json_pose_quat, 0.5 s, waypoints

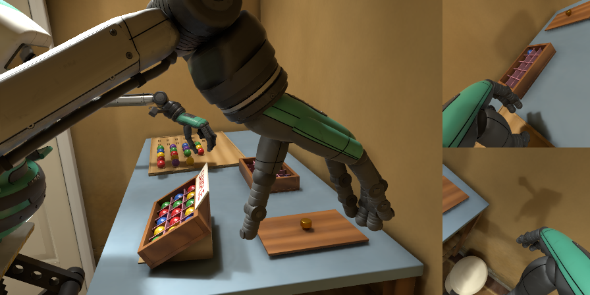R 519 -377 216, 0 0 -100, 100 0 0, 96, tips 15 -12 123, 21 106 124, 4 106 125, -13 107 122, -28 104 102. L 540 388 79, 21 -12 -97, -82 53 -24, 38, tips 15 -20 125, 24 -73 126, 7 -74 126, -10 -40 66, -22 -39 59. Base. Camera 379 -637 377, 21 94 -28, 97 -23 -5
{"right": {"position": [0.519, -0.377, 0.216], "rotation": [0.000, -0.707, -0.707, 0.000], "gripper": 0.096, "thumb": [0.015, -0.012, 0.123], "index": [0.021, 0.106, 0.124], "middle": [0.004, 0.106, 0.125], "ring": [-0.013, 0.107, 0.122], "little": [-0.028, 0.104, 0.102]}, "left": {"position": [0.540, 0.388, 0.079], "rotation": [0.063, -0.476, 0.871, -0.102], "gripper": 0.038, "thumb": [0.015, -0.020, 0.125], "index": [0.024, -0.073, 0.126], "middle": [0.007, -0.074, 0.126], "ring": [-0.010, -0.040, 0.066], "little": [-0.022, -0.039, 0.059]}, "base": [0.000, 0.000, 0.000]}

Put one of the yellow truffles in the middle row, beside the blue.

{"left": {"position": [0.496, 0.441, 0.060], "rotation": [0.056, -0.432, 0.894, -0.104], "thumb": [0.015, -0.021, 0.125], "little": [-0.021, -0.039, 0.059]}}
